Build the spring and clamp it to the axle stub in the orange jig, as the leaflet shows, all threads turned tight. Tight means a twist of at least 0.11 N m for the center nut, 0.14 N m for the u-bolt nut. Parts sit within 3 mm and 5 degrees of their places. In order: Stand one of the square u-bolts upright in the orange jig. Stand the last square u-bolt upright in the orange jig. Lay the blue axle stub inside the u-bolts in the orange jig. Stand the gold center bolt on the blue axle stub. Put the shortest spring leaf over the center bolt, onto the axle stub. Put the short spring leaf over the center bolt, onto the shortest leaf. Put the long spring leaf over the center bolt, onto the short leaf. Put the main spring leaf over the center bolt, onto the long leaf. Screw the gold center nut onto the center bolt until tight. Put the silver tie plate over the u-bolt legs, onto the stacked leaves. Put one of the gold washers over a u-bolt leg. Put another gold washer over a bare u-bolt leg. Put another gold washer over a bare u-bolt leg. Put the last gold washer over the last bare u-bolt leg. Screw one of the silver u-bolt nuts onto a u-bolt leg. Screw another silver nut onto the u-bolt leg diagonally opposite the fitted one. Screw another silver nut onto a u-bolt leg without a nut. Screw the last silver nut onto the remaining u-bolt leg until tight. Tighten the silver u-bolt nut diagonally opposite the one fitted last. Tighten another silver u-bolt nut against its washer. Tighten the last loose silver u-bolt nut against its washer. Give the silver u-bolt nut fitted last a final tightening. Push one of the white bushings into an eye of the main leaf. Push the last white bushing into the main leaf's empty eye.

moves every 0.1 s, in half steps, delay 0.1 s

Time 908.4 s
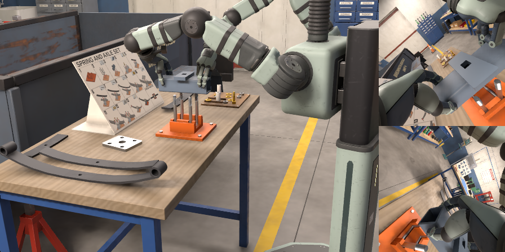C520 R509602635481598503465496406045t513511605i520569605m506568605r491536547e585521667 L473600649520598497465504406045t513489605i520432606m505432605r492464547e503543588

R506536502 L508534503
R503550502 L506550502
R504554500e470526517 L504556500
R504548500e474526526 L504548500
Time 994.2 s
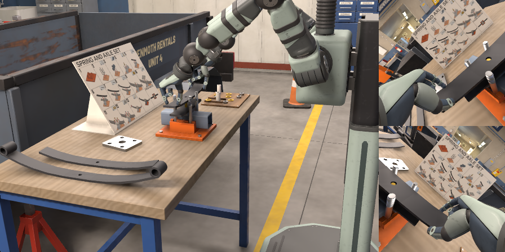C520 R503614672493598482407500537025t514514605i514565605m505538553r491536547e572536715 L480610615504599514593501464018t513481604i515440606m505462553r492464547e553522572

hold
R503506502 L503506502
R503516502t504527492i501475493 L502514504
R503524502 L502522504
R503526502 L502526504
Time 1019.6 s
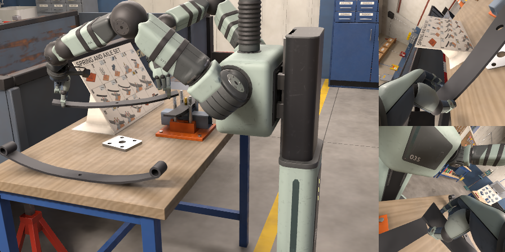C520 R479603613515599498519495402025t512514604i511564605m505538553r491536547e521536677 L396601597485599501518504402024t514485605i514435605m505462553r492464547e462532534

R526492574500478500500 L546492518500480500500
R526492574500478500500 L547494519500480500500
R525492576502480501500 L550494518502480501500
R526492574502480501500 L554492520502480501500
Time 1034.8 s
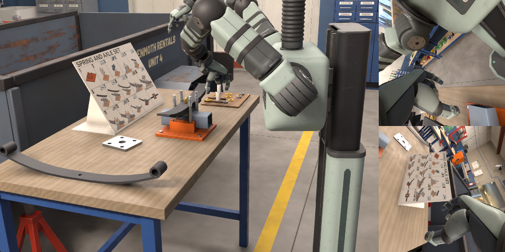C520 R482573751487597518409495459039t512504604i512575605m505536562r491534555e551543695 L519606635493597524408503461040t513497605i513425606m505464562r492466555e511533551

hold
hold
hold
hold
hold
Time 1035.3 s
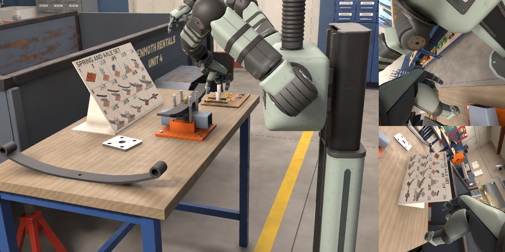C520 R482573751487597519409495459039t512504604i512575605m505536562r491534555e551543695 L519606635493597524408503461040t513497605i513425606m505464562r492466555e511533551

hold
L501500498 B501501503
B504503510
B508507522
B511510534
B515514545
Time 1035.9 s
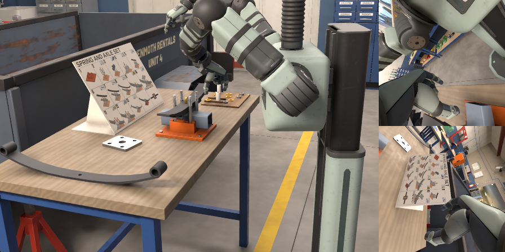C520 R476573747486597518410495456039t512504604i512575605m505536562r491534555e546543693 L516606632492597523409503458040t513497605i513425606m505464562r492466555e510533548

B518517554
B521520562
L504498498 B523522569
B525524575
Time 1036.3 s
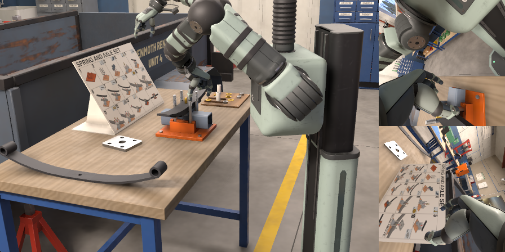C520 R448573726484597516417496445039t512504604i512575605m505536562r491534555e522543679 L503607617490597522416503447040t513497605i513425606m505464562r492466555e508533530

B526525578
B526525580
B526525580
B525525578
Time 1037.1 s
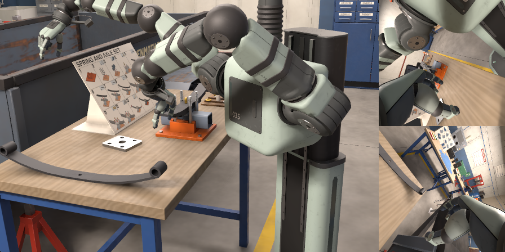C520 R376573624478597507451496413039t512504604i512575605m505536562r491534555e465543621 L475606552481597515449503414040t513497605i513425606m505464562r492466555e518533481

B515513543
B511510532
B507507521
B503503510
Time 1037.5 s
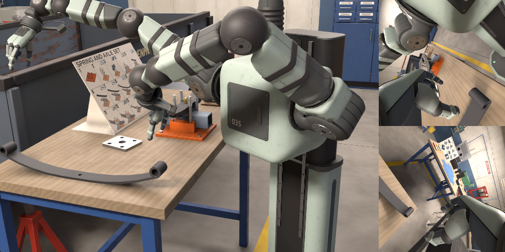C520 R365573590478597504464496407039t512504604i512575605m505536562r491534555e454543599 L472607533479597512461503408040t513497605i513425606m505464562r492466555e525533468

hold
hold
hold
L502500497502500501500
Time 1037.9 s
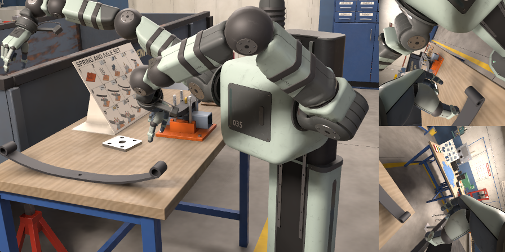C520 R365573587477597504465495406039t512504604i512575605m505536562r491534555e453543596 L473606531478597512463503407040t513497605i513425606m505464562r492466555e526533466

hold
hold
L503498499
hold
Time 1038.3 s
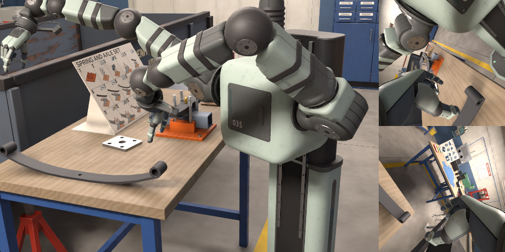C520 R365573586477597504465496406039t512504604i512575605m505536562r491534555e453543596 L473607530478597512463504407040t513497605i513425606m505464562r492466555e526533465

hold
hold
R502516494 L504516498
R497538491 L504536498
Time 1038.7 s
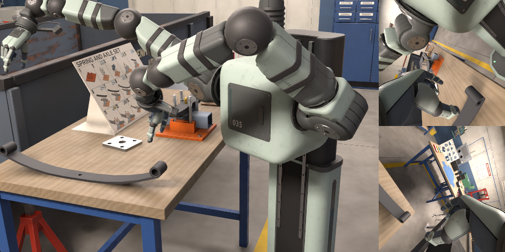C520 R365573586477597504465495406039t512504604i512575605m505536562r491534555e453543596 L473607530478597512463503407040t513497605i513425606m505464562r492466555e526533465

R488566485 L504554498
R481588481 L503560499
R479604477 L503550499
R479610474 L504532498
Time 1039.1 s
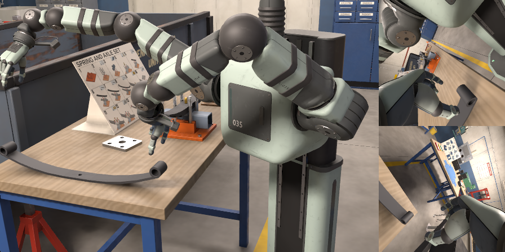C520 R362586583478597504465496406039t512504604i512575605m505536562r491534555e451547598 L473617530478597513463504407040t513497605i513425606m505464562r492466555e523537466

R479610474 L504514498
R480606475
R484592480
R488574485
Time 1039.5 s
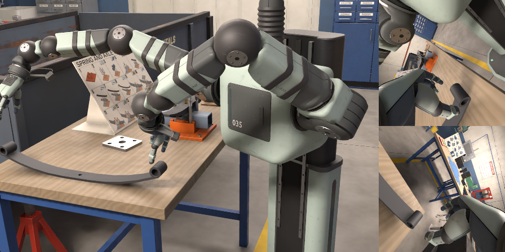C520 R356610578478597504465496406039t512504604i512575605m505536562r491534555e446557597 L473621530478597512463504407040t513497605i513425606m505464562r492466555e521538466

R495550492
R500530496
R504512498
hold
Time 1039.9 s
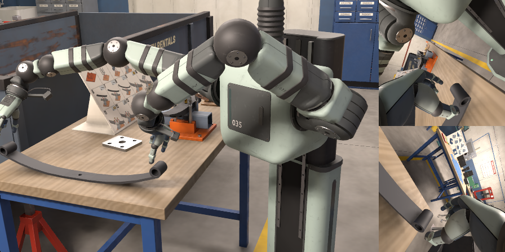C520 R354622576478597504465496406039t512504604i512575605m505536562r491534555e443564595 L473621530478597512463503407040t513497605i513425606m505464562r492466555e521538467

R506498499 L503500499
hold
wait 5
R507496497
hold
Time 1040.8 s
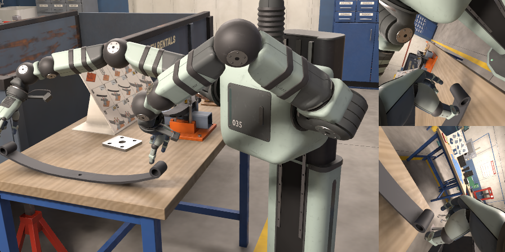C520 R354623576477597504465496406039t512504604i512575605m505536562r491534555e443565595 L473621530478597512463503407040t513497605i513425606m505464562r492466555e521538466

hold
hold
R504512500502502501500 L503512499
R506526499 L503528499500502500500
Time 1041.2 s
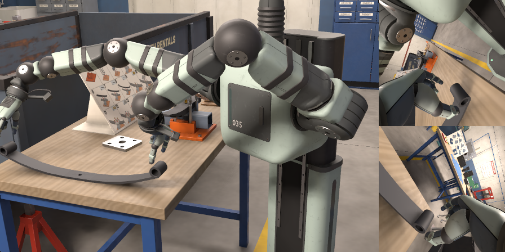C520 R354623576477597504465496406039t512504604i512575605m505536562r491534555e443565595 L473621530478597512463503407040t513497605i513425606m505464562r492466555e521538466

R506536499 L504538500
R506536499 L503538502
R504528500 L503530499499500502500
R506516499 L503518499
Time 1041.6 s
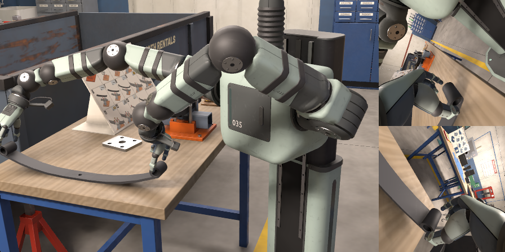C520 R354630576477597505464496407039t512504604i512575605m505536562r491534555e442567595 L473629530478597512462503408040t513497605i513425606m505464562r492466555e518542467

R506506499 L504508500
hold
hold
hold
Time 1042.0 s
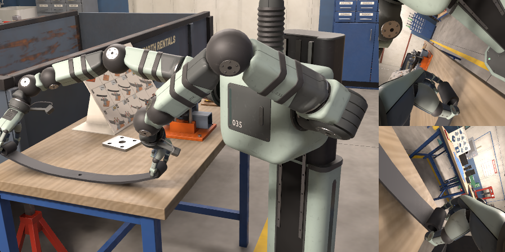C520 R354633576477597505464496407039t512504604i512575605m505536562r491534555e442569595 L473631530478597512462503408040t513497605i513425606m505464562r492466555e517543468

Rt500504500i500496500 Lt500498500i500502500
Rt500506500i500494500 Lt500497500i500503500
Ri500494500 Lt500497500
Rt500505500i500494500 Lt500497500i500503500
Rt500504500i500495500 Lt500497500i500503500
Rt500504500i500495500 Lt500497500i500503500
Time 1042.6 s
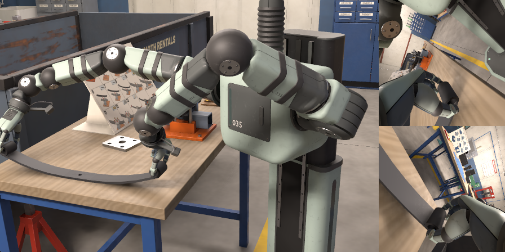C520 R354633576477597505464496407030t512510604i512568605m505536562r491534555e442569595 L473631530478597512462503408035t513494605i513428606m505464562r492466555e517543468

Rt500504500i500495500 Lt500497500i500503500
Rt500504500i500495500 Lt500497500i500504500
Rt500504500i500498500 Lt500496500i500504500
Rt500504500i500501500 Lt500496500i500505500
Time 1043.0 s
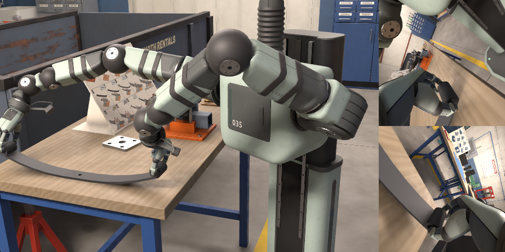C520 R354633576477597505464496407023t513514604i512563605m505536562r491534555e442569595 L473631530478597512462503408030t513490605i513432606m505464562r492466555e517543468

Rt500500501i500499500 Lt500496500i500505500
Rt501509499i502489498m500500499r500500499 Lt500496500i500506500
R506496499t502518496i503479495m500500497r500500497 Lt500496500i500504500
Rt502525492i503475492 Lt500496500i500501500
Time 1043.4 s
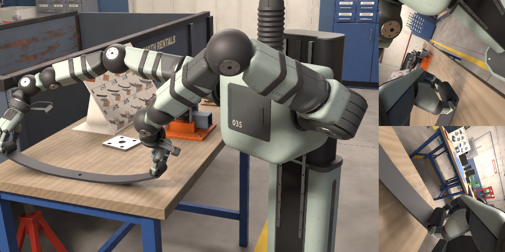C520 R354633576477597505464496407022t512515605i512563605m505536562r491534555e442569595 L473631530478597512462503408024t513487605i513436606m505464562r492466555e517543468

Ri502478493m500500497 Lt500495499i500507498
Rt502524493i503480494m500500497r500500498 L504498498500500500500t501485497i502517496m500500498r500500498
Rt502522493i503480494r500500498 Lt501477494i503526492m500500497
Rm500500497r500500498 Lt502476493i504526492r500500497
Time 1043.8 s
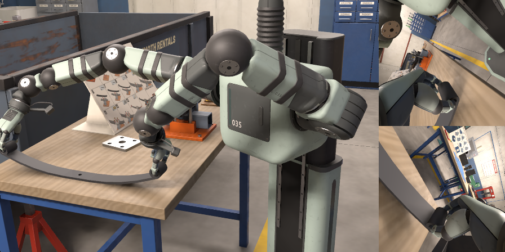C520 R354633576477597505464496407014t513520603i513556604m505536558r491534552e442569595 L473631530478597512462503408020t513484604i513439605m505464562r492466555e517543468

R507490497r500500498 L504494500t501475493i503524492m500500497
R507484497 L504490500m500500497r500500498
R506480499m500500498r500501498 L506484502t501477493r500500498
R507476500 L506480499i503521493m500500497r500500498
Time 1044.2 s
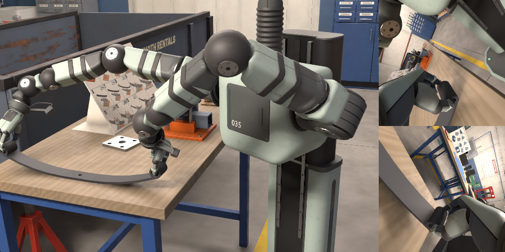C520 R354633576477597505464496407014t513520603i513557604m505536555r491534550e442569596 L472632530478597512462503408015t513481604i513444604m505464558r492466552e517543468

R507474500 L506476499
R508470498m500501499r500501498 L507468500m500500497r500500498
R508466498 L507466500
R508460498 L506468499
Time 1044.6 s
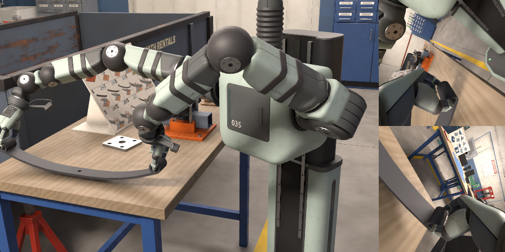C520 R354630576477597505464496407014t514520603i513557604m505537554r491535548e442567596 L473628530478597512462503408015t513481604i512444604m505464555r492466550e519541468

R507464500 L506472499m500499499r500499498
R507476500 L504480498
hold
L504494500
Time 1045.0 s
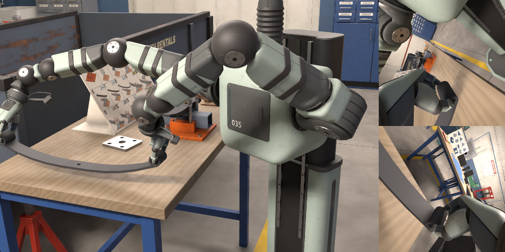C520 R354625576477597505464496407014t514520603i513557604m505537553r491536547e443564596 L473623530478597512462503408015t513481604i512444604m505463553r492465548e520539467

R508490498 Lm500499499r500499499
hold
L506492499
hold
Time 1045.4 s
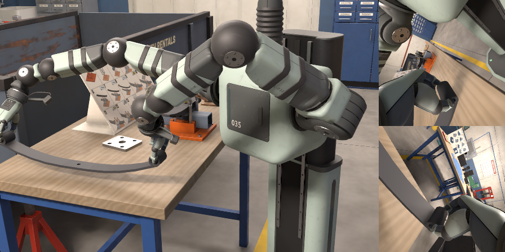C520 R354625576477597505464496407014t513520603i513557604m505537553r491536547e443564596 L473623530478597512462503408016t513481604i512444604m505462553r492464547e520539467

hold
L506492499
R510490499 L507492497
hold
hold
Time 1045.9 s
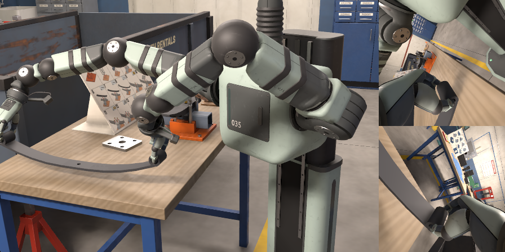C520 R354625576477597505464496407014t513520603i513557604m505537553r491536547e443564596 L473623530478597512462503408016t513481604i512444604m505462552r492464547e521539467

hold
R516482498500504500500 L510486485500502500500
R528472497500508500500 L515476469500506500500
R544460495502510501500 L521466449499510502500
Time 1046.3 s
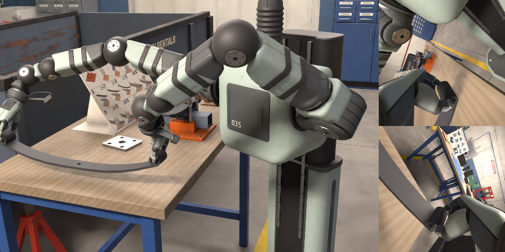C520 R355625576477597505463496407014t513520603i513557604m505537553r491536547e444562597 L473623529479597512461503408016t513481604i512444604m505462552r492464547e521538466

R554452494502514501500e539448535 L525458435499514502500
R561444494500518500500e548448540 L524450425500518500500
R564442496500518500500e551448535 L522450421500518500500
R557448496502518501500e546446518 L517454430500516500500
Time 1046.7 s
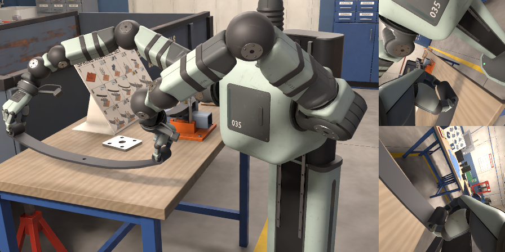C520 R364617575478597508455497411014t513520603i513557604m505537553r491536547e453551605 L477615516480597515452503412016t513481604i512444604m505462552r492464547e528534460

R549454494502514501500e537426476 L515460440498514499500
R547456494500514500500e535414446 L512462444498514499500
R555450495500516500500e540412431 L512456437500516500500
R563444495500518500500e546418425 L510450428500518500500
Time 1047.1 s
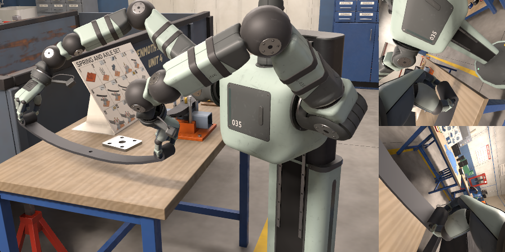C520 R374609574478597511445497417014t513520603i513557604m505537553r491536547e463535602 L479607502482597517442503418016t513481604i512444604m505462552r492464547e533532454

R568438494500518500500e549426420 L510446426500520500500
R566440493500520500500e552438419 L508446429500520500500
R562446492500520500500t500522494m500500499r500501500e550452423 L504450434500518500500
R556450494501516498500e545462429 L502454442498516499500
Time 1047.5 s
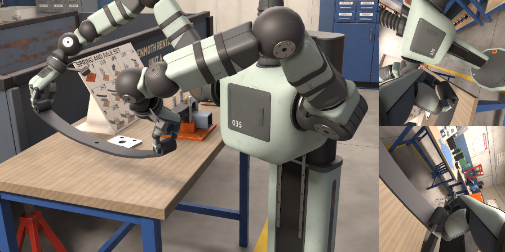C520 R387599573480597514433498425014t513520603i513557604m505537553r491536547e475519586 L481597487485597520431504428016t513481604i512444604m505462552r492464547e537532449

R550458496501514498500e541474441 L501460453498514499500
R542464498500512500500e533482452 L501466465500512500500
R532474499500508500500e521490464 L502474475500508500500
R523480498500504500500e512494474 L501480484500506500500
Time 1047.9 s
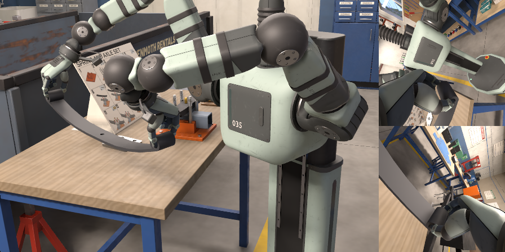C520 R397591573483597517425498433014t513520604i512557604m505537552r491537547e485512574 L481590476488597521424505436016t513481604i512444604m505462552r492464547e538534446

R513488499 L503488492
hold
hold
hold
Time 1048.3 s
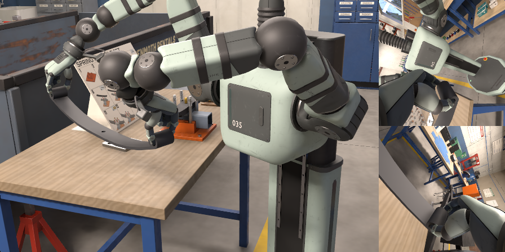C520 R399590572483597517424498435014t513520604i512557604m505537552r491537547e486512570 L480588474489597522422505438016t513481604i512444604m505462552r492464547e537535445

Lt500477493
hold
L504496500
L506496502
R503492499
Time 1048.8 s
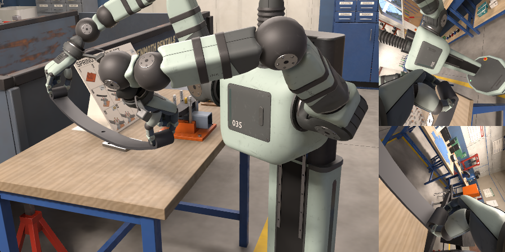C520 R399590572483597517424498435014t513520604i512557604m505537552r491537547e486512570 L480588474489597522422505438016t513481604i512444604m505462552r492464547e537535445

hold
R506492499 L504494500
hold
B500500498
B500500492
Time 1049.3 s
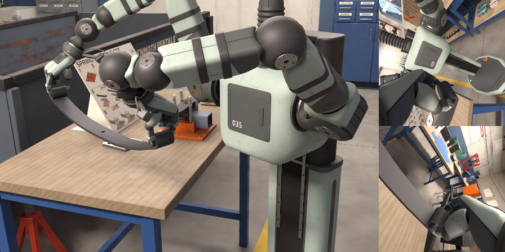C520 R399590572483597517424498435014t513520604i512557604m505537552r491537547e486512570 L480588474489597522422505438015t513481604i512444604m505462552r492464547e537535445

B499499483
B499498473
B498498463
B498498455
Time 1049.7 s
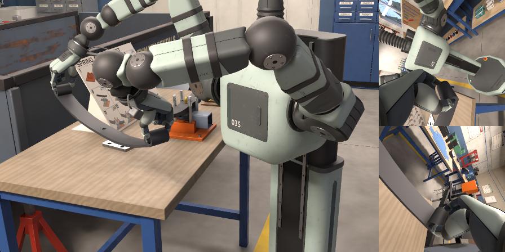C520 R401590580484597518421498438014t513520604i512557604m505537552r491537547e488512574 L478588478490597522419505441015t513481604i512444604m505462552r492464547e533535447

B498497448
B498496441
B497496434
B496497429
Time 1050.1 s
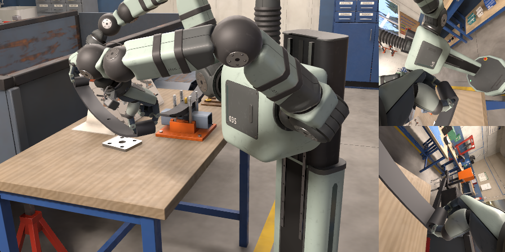C520 R410590608487597520412498453014t513520604i512557604m505537552r491537547e494512586 L468588495494597524410505456015t513481604i512444604m505462552r492464547e519535453

B496497425
B497496421
B497495418
B496495417
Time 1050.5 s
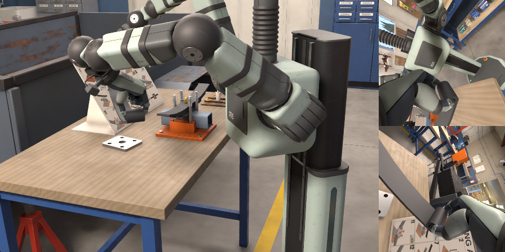C520 R430590642492597523403498474014t513520604i512557604m505537552r491537547e506512601 L461588518499597524403505478015t513481604i512444604m505462552r492464547e502535466

B496496417
B496496418
B497496420
R504490493503500499500 B497496424
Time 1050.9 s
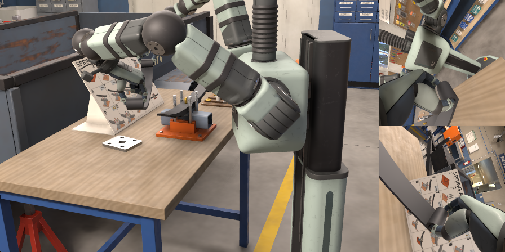C520 R456590669497597524400498496014t512520604i512557604m505537552r491537547e523512614 L459588542505597524400505499015t513481604i512444604m505462552r492464547e486535484

B497496428
B497496432
B497497438
B497498445
